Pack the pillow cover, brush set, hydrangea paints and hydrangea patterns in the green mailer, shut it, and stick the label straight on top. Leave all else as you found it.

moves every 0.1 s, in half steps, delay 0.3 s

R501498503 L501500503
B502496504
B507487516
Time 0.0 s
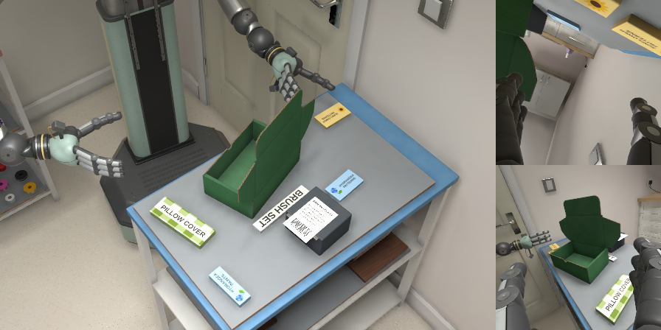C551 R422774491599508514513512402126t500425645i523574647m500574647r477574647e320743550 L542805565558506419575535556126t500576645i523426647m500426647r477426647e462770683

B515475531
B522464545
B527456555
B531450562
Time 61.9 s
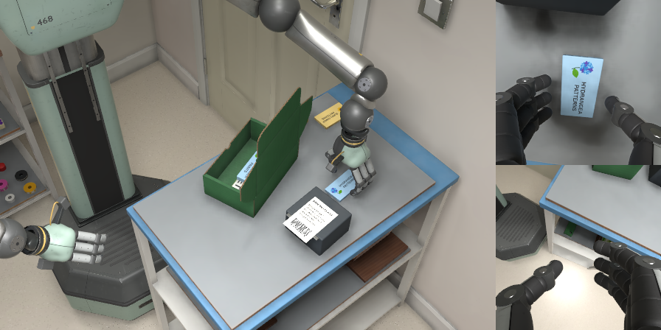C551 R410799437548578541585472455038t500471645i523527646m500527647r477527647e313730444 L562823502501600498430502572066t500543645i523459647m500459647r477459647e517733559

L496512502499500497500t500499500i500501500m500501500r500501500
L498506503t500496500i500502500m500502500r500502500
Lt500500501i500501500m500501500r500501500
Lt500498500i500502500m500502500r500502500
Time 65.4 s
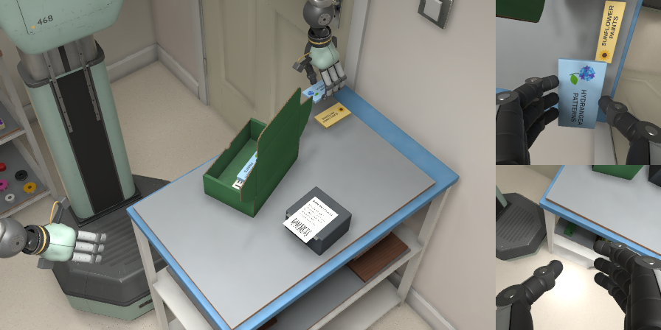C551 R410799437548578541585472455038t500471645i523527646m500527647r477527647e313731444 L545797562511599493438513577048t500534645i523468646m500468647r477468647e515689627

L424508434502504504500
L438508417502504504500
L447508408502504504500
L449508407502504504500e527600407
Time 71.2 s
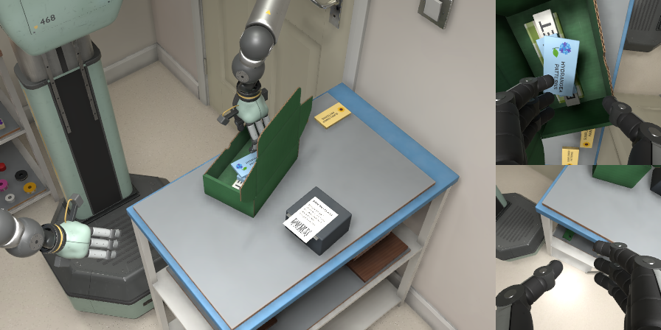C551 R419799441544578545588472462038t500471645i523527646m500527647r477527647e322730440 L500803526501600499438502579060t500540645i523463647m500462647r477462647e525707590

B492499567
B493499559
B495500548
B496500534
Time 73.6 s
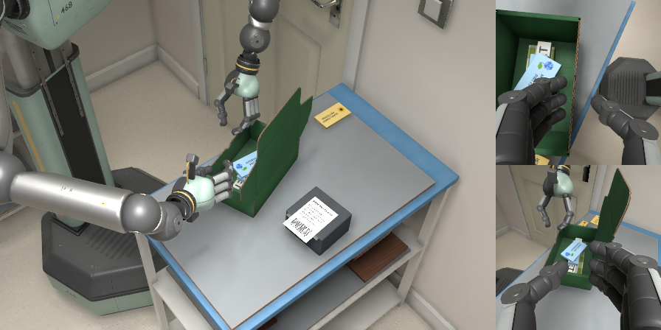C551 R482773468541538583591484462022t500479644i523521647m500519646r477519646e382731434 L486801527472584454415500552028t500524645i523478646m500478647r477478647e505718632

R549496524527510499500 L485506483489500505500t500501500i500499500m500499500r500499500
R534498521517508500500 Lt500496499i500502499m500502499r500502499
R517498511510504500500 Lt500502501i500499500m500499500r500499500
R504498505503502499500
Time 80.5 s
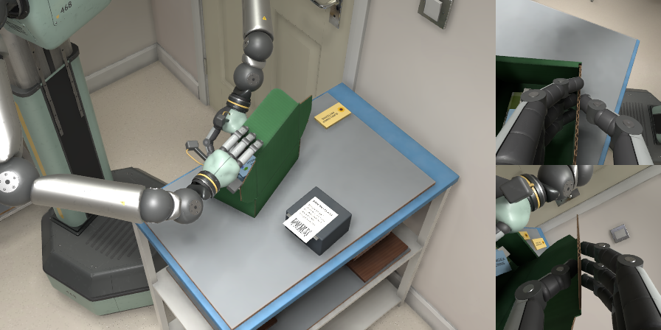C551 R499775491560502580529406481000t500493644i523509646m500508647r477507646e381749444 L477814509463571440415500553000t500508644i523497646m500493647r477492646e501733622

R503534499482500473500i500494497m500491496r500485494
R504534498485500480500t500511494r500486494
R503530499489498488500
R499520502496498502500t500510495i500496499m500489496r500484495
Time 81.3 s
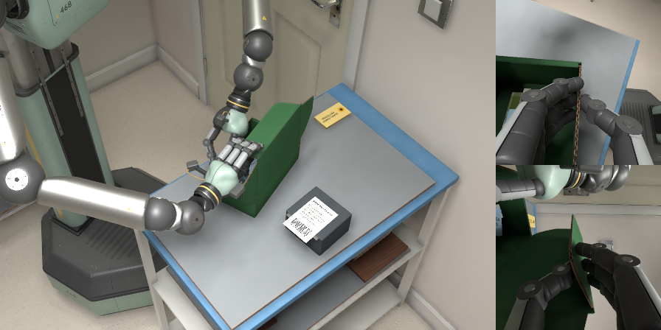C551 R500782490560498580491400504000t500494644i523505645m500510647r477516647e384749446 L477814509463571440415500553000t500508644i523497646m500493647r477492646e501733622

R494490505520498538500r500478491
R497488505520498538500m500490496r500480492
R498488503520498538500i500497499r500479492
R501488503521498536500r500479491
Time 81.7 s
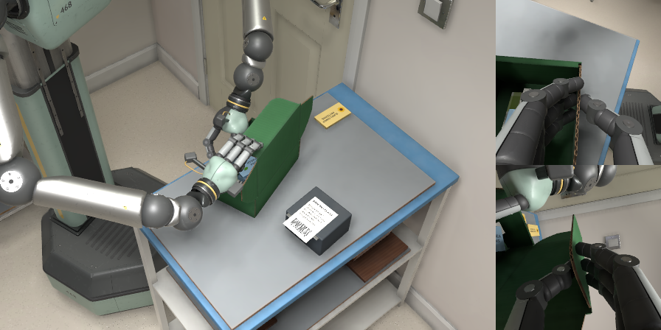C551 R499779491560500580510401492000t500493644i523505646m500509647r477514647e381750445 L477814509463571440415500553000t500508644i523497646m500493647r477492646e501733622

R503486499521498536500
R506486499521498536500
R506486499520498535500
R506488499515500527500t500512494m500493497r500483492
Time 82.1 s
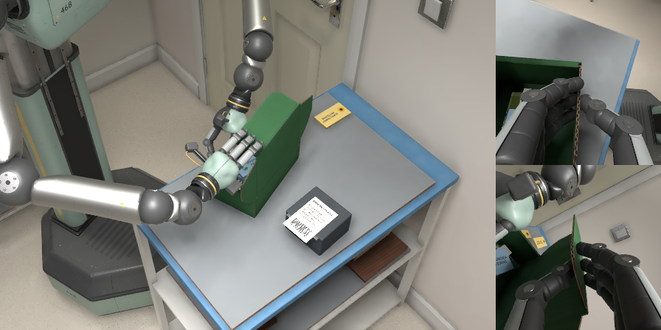C551 R499776491560503580531407480000t500493644i523506646m500509647r477511646e381750445 L477814509463571440415500553000t500508644i523497646m500493647r477492646e501733622

R503492499513500521500t500509496i500497499m500495498r500488495 Lt500490496i500507497m500507498r500505498
R499496502t500503499i500498500m500498500r500497499 Lt500497498i500502499m500502499r500502499
R499498502503500507500t500500499i500499500m500501500r500501500 Lt500501500i500499500m500499500r500499500
Rt500499500i500500499r500502500
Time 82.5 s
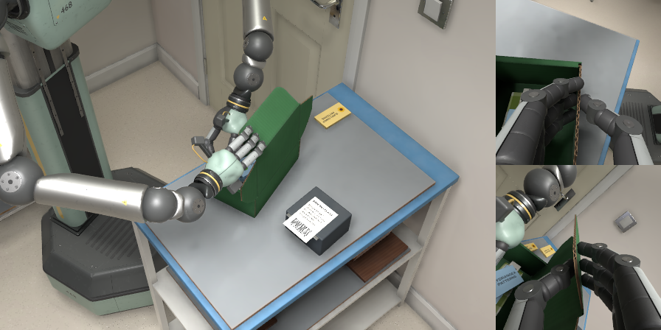C551 R501772490559505581552421467000t500492645i523507646m500507646r477507646e383749445 L477814509463571440415500553000t500508644i523497646m500493647r477492646e501733622

Ri500501500m500501500r500502500 Lt500501500i500498500m500499500r500499500
Rt500499500m500501500 Li500498500m500499500r500499500
Rt500497500i500504500m500504500r500503500 Lt500503500i500496500m500497500r500497500
Rt500492500i500509500m500508500r500507500 Lt500507500i500491500m500493499r500493500
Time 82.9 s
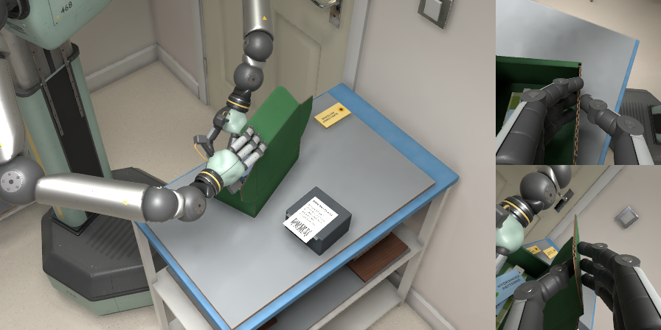C551 R501772490558506581556425465000t500490645i523507647m500508647r477509646e383749445 L477814509463571440415500553001t500510645i523497646m500492647r477491646e501733622

Rt500489500i500511500m500510500r500510500 Lt500510500i500487500m500491499r500490500
Lt500510500i500487500m500491499r500491500
Ri500506500r500505500 Lt500506500m500494500
hold
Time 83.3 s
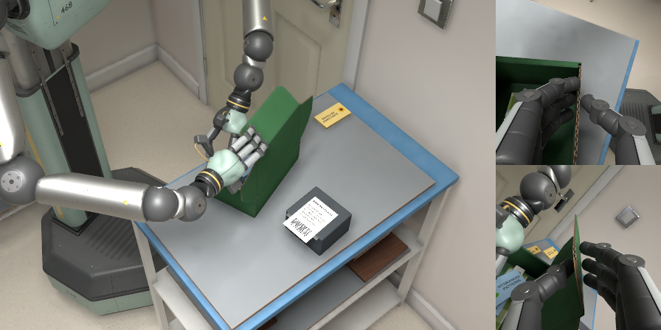C551 R501772490558506581557426464010t500486645i523512646m500513647r477514646e383749445 L477814509463571440415500553008t500514645i523491646m500488647r477487646e501733622

Lr500499500
Lt500501500
hold
hold
R490498490 L499482502
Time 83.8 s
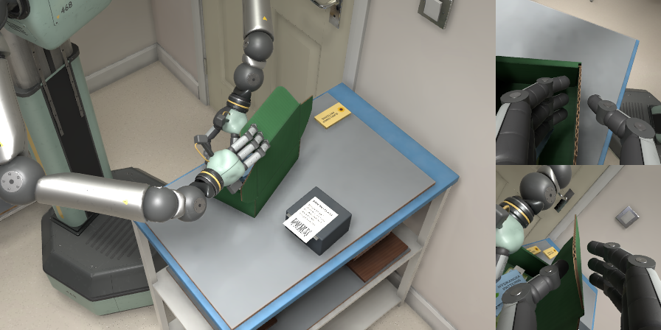C551 R501772490558506581557426464024t500478645i523520647m500520647r477520646e383749445 L477814509463571440415500553023t500521645i523480646m500480646r477480646e501733622

R480496476t500498500i500501500m500502500r500501501 L501462503t500502500i500498500m500498500r500499500e508478506
R468494461 L508440510498498499500e512466518
R464494454499500502500r500501500 L520430521499494497500
R466496450498506511500i500501500 L545436540499490494500r500499500
R476496457496514519500e459486482 L568452556497488493500
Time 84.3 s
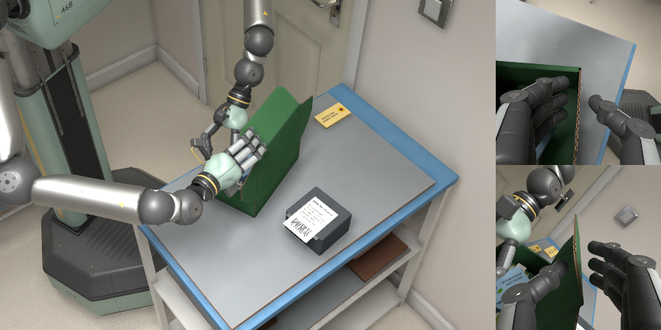C551 R498772486558506581557426464025t500478645i523520647m500520647r477521647e382748444 L477809509463571440415500553025t500522645i523479646m500480646r477480646e502731623

R486498471498518525500 L579462566497486493500
R496498481499520526500 L580462567497486493500
R500500483498522528500 L580462567497486493500
R498502482498522528500 L578462563497486493500e484464555
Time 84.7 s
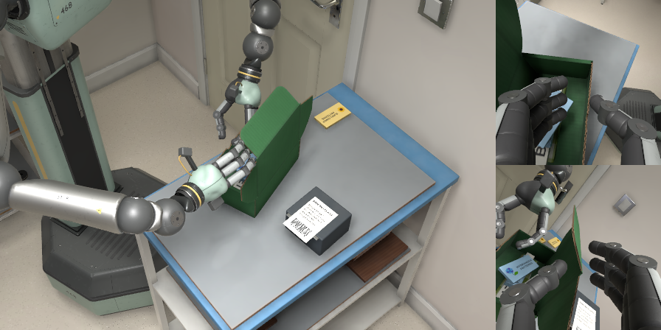C551 R493771477562512578560430462027t500477645i523521647m500522647r477521646e374746440 L487798517470572437412504547027t500523645i523478646m500479646r477479646e503723634

R496502481498522528500 L579460561497486493500e483464549
R498504482498522528500 L580456560497486493500e482470544
R497506486498522528500 L584454555498486492500e486470534
R499506487498522528500 L584456547498488492500
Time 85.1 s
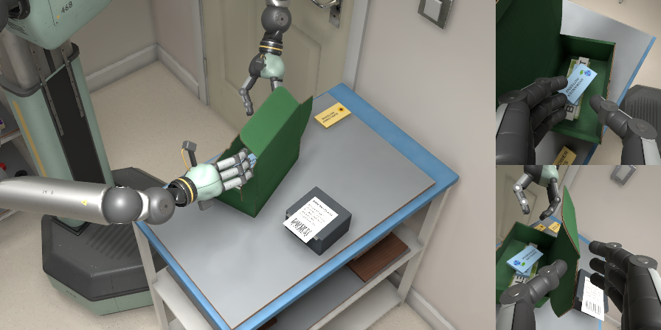C551 R493772472570528566567444452027t500477645i523522647m500522647r477521646e367745439 L507789532482572433407510536027t500523645i523478646m500479646r477478647e499715649

R499508487498522528500 L592464531498486492500
R499510487498522528500 L590476513497486493500
R497510486498522528500 L570492497499490494500
R499508487498522528500 L544502489498494496500
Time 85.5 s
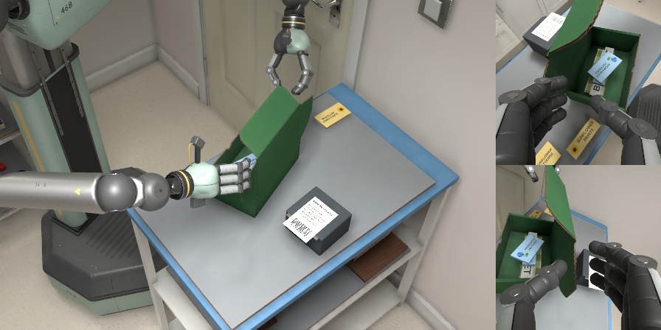C551 R493774468573544553569458441027t500477645i523522647m500522647r477521646e365744438 L526780543493571430405516526027t500523645i523478646m500479646r477478647e495708657

R498510489498520528500 L518504491
R498510489498520528500
R498508492498518525500
R499504494498514518500
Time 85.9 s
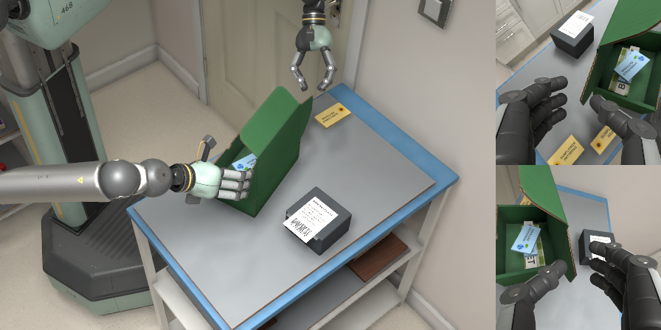C551 R493777465570559541565471430027t500477645i523522647m500522647r477521646e367742437 L540779542499570429404519520027t500523645i523478646m500479646r477478647e497709655

R498502496499508509500
hold
hold
hold
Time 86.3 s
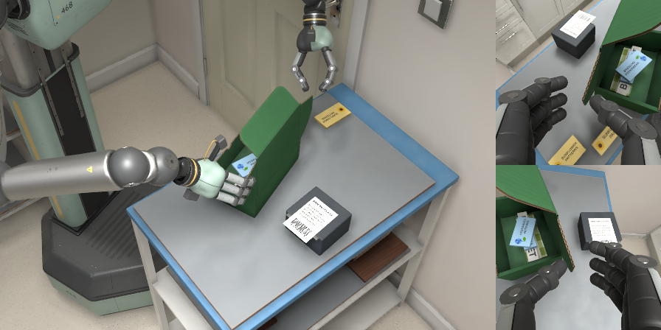C551 R493779463564570532560480423027t500477645i523522647m500522647r477521646e373740436 L540779542499570429404519519027t500523645i523478646m500479646r477478647e497709654

R503508509 L493508493501498498500
R508518517 L487518487
R510524521 L484524482
R509526518t500502500i500498500m500497500r500499500 L486524481t500498500i500501500m500501500r500502500
R508524517t500505500i500495500m500494500r500496500 L488522482t500495500i500504500m500505500r500505500
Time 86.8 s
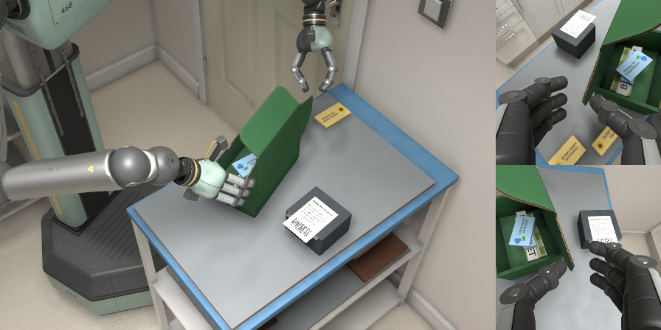C551 R493780463564570532560480422027t500477645i523522647m500522647r477521646e374740437 L540779541500570429404520519027t500523645i523478646m500479646r477478647e497709654

R505518513 L489516488
R502508508t500505500i500496500r500496500 L493508493t500496500i500504500r500504500
Rt500503499m500497499r500499500 Li500501500m500501500r500501500
Rt500501500m500500499r500499500 Lt500494498i500503499m500503499r500503499
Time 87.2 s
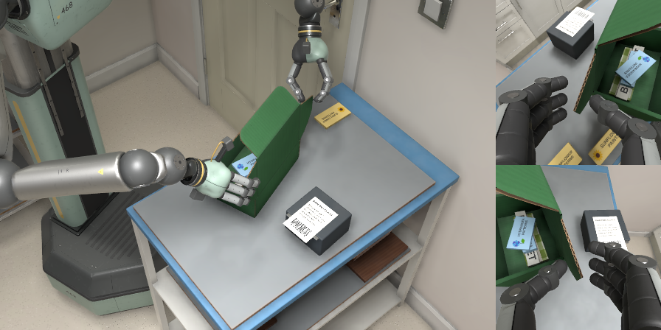C551 R496785467564570532560481423024t500478645i523520647m500520647r477521646e376744439 L537785537500570429404519519025t500522645i523479646m500479646r477480647e498712651

Rt500502500i500499500m500498500 Lt500497500i500502500m500503500r500503500
Rt500505498i500497499m500497499r500498499 Lt500496500i500504500m500504500r500505500
Rt500502500i500497500m500497500r500498500 Lt500497501m500504501
Rt500504500i500495500m500495500r500496500 Lt500496500i500504500m500504500r500504500
Lt500496500i500504500m500505500r500505500
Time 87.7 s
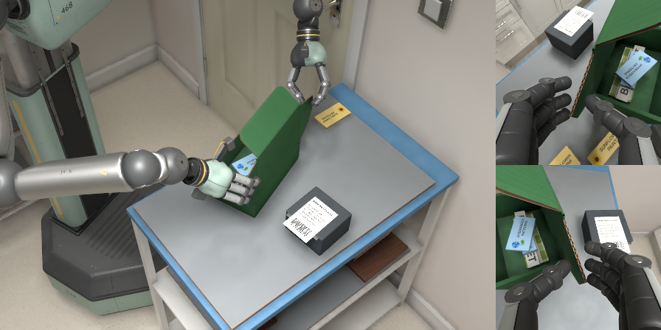C551 R496787468564570532560480422016t500482645i523516647m500515646r477517646e377744440 L536786536500570429404520519014t500516644i523483646m500484646r477485646e499713651

Rt500503500i500495500m500496500r500496500 Lt500495500i500504500m500505500r500505500
Rt500504500i500495500m500495500r500496500 Li500504500m500505500r500505500
Rt500504500i500495500m500495500r500496500 Lt500501500i500504500m500505500r500499500
Ri500495500m500495500r500496500 Li500504501m500504500
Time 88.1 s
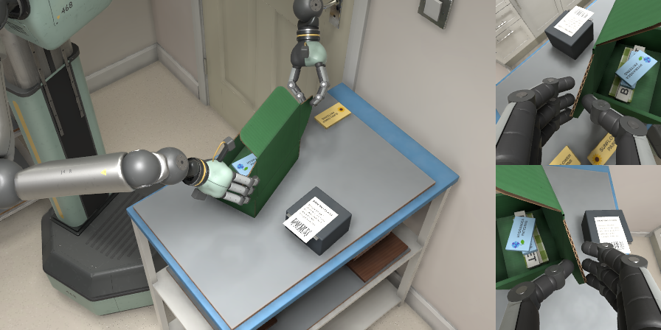C551 R496787468564570532560480422008t500486644i523512647m500511646r477514646e377744440 L537786536500570429404520519006t500513645i523487646m500489647r477489647e499713651

Rt500499500i500496500m500499500r500496500 Li500504500m500501499r500499499
R497500501t500502499i500499499m500498499r500499499 Li500505500m500500499
Rt500507497i500498499m500496498r500497499 Lt500494498i500501499m500504498r500504499
Rt500512495i500496498m500494497r500496498 Lt500489496i500502498m500506498r500506498
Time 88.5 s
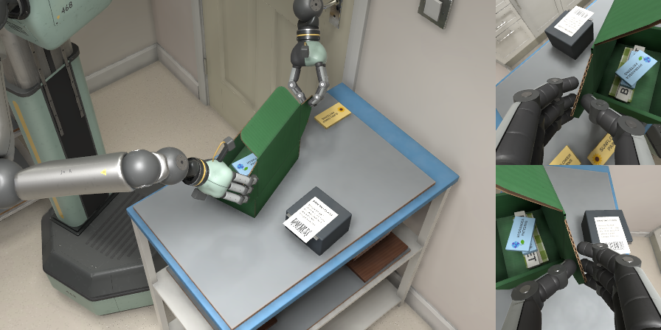C551 R496787468564570532560480422001t500489645i523507647m500507647r477511647e377744440 L537786537501570429404520519002t500512645i523491646m500493647r477489647e499713651

Rt500512495i500495498m500494497r500495498 Lt500486494i500503497m500508497r500508497
Rm500493497r500494498 Lm500508497
Rt500511495 Lt500489495
hold
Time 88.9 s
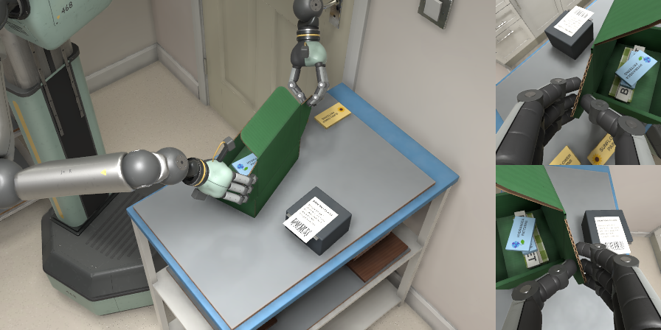C551 R496787468564570532560480423000t500490644i523505646m500507647r477510646e377744440 L537786536500570429404520519000t500511644i523495646m500493647r477491646e499713651

Lm500508497
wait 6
R493498503500508500500 L493496503500492500500
R489500505503516499500 L489496505497482501500
R486500510505526496500 L483498508494474501500
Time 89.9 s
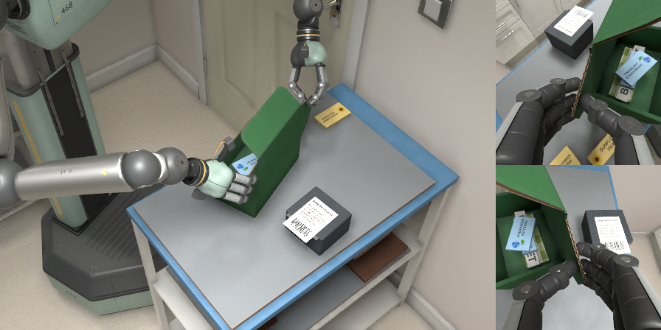C551 R496787468564570532560480423000t500490644i523505646m500507646r477509646e377744440 L537786536500570429404520519000t500510644i523495645m500494647r477491646e499713651

R481500514505532496500 L479500510493468503500
R478502519507534497500e463520511 L474500509492464504500
R479504520508536496500e467522514 L471502507492464504500
R477504523508536496500 L468502507492464504500i500501500m500509496r500508497
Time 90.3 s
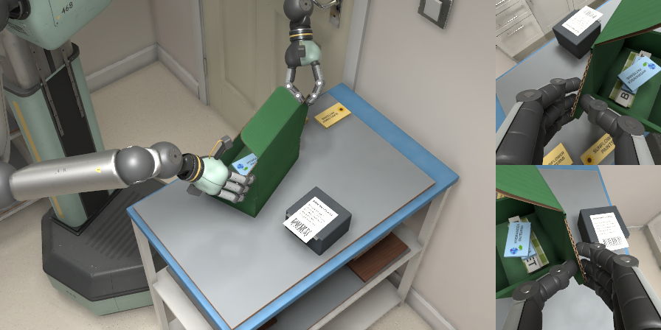C551 R495787470569569524548481414000t500490644i523505646m500507646r477510646e373747440 L535786537510569428402519504000t500510644i523495645m500494647r477491646e496713654

R476506527508536496500 L465504505492466504500
R480506530508534496500 L464506500492466504500
R482508534508534496500 L459506496495466504500
R489508538506532495500 L459506489495468504500e505518486
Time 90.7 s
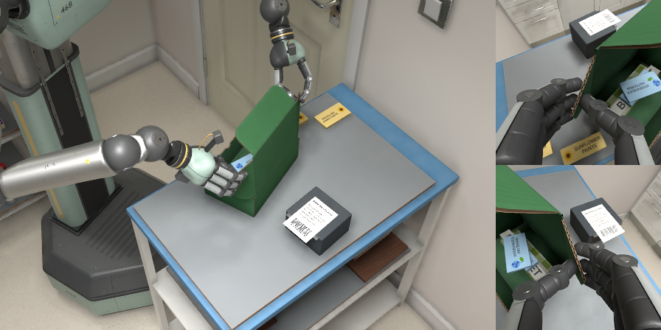C551 R490787474575566508524484404000t500490644i523504646m500507646r477511647e365751443 L529787539527566430404516478000t500510644i523496645m500494647r477490646e492714660

R493508542506532495500 L460506485492468504500e507522478
R500506543506532495500i500494497 L463506480492468504500
R502506543506532495500e532514517 L464506475493470503500i500504498r500503499
R505510542505528496500i500490496r500499500e556488492 L466508475493472500500
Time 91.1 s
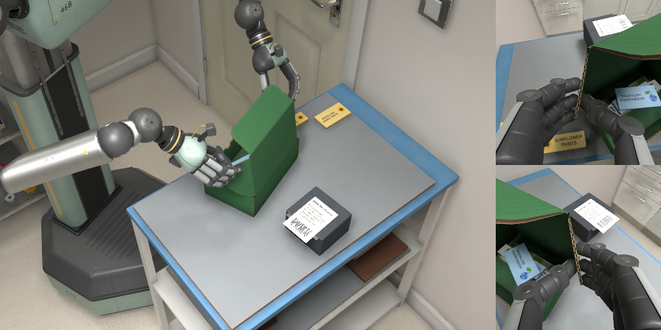C551 R487789480577563492499489401000t500491644i523506646m500507646r477508646e362759450 L522788539542564436412512454000t500510644i523494646m500494646r477493645e491717661

R504512537503524495500i500487494r500501500 L470510477493476500500i500508497r500499501
R496518531499516494500t500510496i500489496m500494498r500499499 L470518484494484498500m500508497r500502500
R486526527496508495500 L469526496495492494500
R480534523495502494500 L471532504496500492500i500508498r500502499
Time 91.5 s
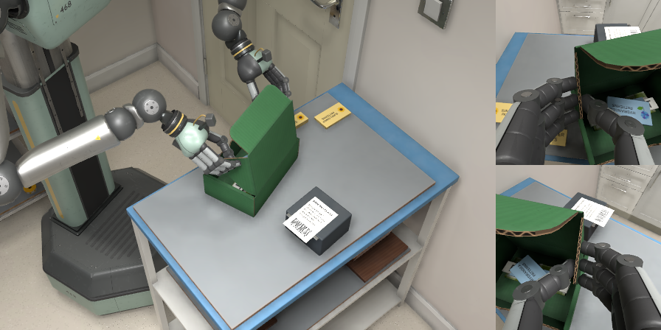C551 R488790488576561477475494403000t500490644i523510647m500507646r477505645e367761453 L516789536556561443425507434000t500510644i523490646m500494646r477495644e492724655

R480538518493498493500 L475536505497504491500
R484538516492496494500e529500510 L478538504497504491500
R483540515492496494500e519510515 L478538504498504489500
R485540511492496494500e509514518 L481538504498506489500
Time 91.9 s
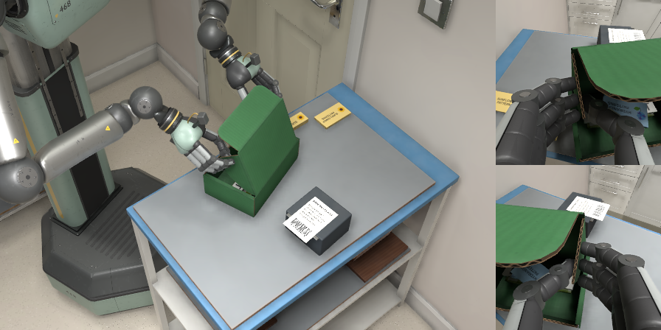C551 R484793491578555470467495406000t500490645i523510646m500507646r477505644e381753448 L511793537562556445430506428000t500511645i523490645m500494646r477497644e491732651

R485538511490494493500e500518517 L484538506498506489500
R489532509492494494500e493518514 L487532505500506490500
R491528506492496497500i500493499m500495498e487518513 L489526502500506493500i500508499
R498518503t500505498i500497500m500498499e490510508 L492516497501504496500
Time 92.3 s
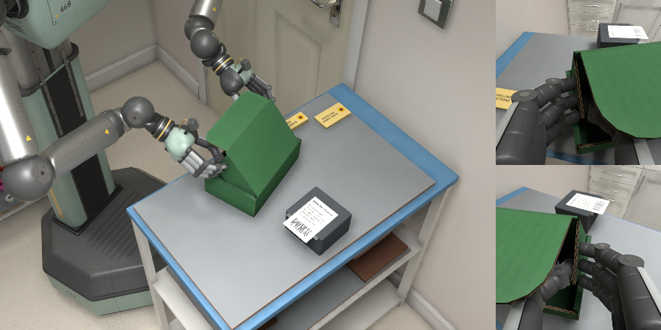C551 R481801493582548468467492406000t500489645i523508645m500506647r477505644e385754451 L508800539565549442431508428000t500511645i523490645m500494647r477497644e487740649

Rt500501500i500500501m500501500
Rt500500499i500501500r500501500
R503502499499498502500t500499499i500501500m500501500
Ri500501500m500502500r500502500
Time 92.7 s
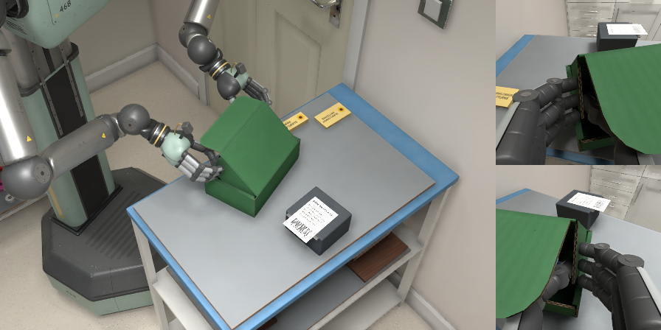C551 R479805494584544467468490406000t500488646i523508645m500506646r477505644e383758454 L506804541567544440430510429000t500511645i523492645m500494647r477497644e485744649

Rt500498500i500502500m500503500r500503500
R500500500t500494500i500506501m500508500r500507501
Rt500493500i500509501m500509500r500509502
R500498500t500495499i500510501m500507500r500508502
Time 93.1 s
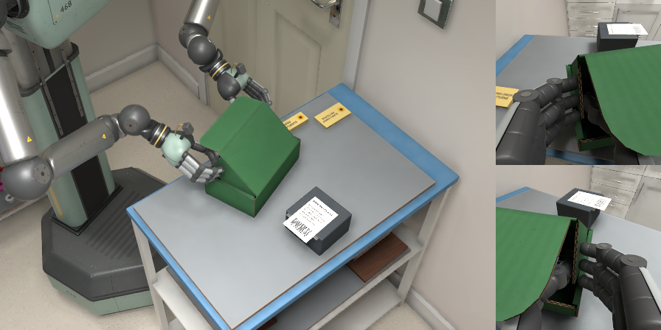C551 R479805494584544468469490405003t500487645i523510645m500508647r477506644e383758454 L507804541567544440430510429000t500511645i523492645m500494647r477497644e485744649

Ri500505501r500506502
Rt500499500i500500501
Ri500497500
Ri500497500
